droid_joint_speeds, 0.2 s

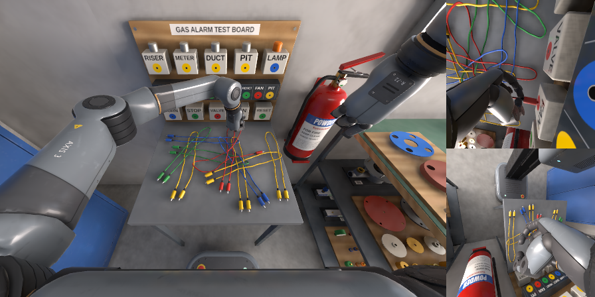R joints 18 97 15 116 -69 98 79, 406 -298 1065, 63 -29 -72, -44 63 -64, 6, tips 17 30 108, 25 62 109, 6 44 75, -13 40 67. L joints 84 27 -81 57 -83 61 1, 669 -88 834, 57 -61 -55, 44 -34 83, 0, tips 16 -43 106, 25 -57 110, 6 -45 63, -14 -43 56. Torso joints 530. Base. Head 0 50. Camera 126 0 1281, 65 0 -76, 0 -100 0

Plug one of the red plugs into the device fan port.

[0.00, 0.00, -0.01, 0.00, 0.00, -0.01, -0.01, 0.94, 0.000, 0.000, 0.000, 0.000, 0.000, 0.000, 0.000, 0.000, 0.000, 0.000, 0.000, 0.000, 0.01, -0.04, 0.01, -0.10, 0.02, 0.02, -0.07, 1.00, 0.000, 0.000, 0.000, 0.000, 0.000, 0.000, 0.000, 0.000, 0.000, 0.000, 0.000, 0.000, 0.000, 0.000, 0.000, 0.00, 0.00, 0.00]
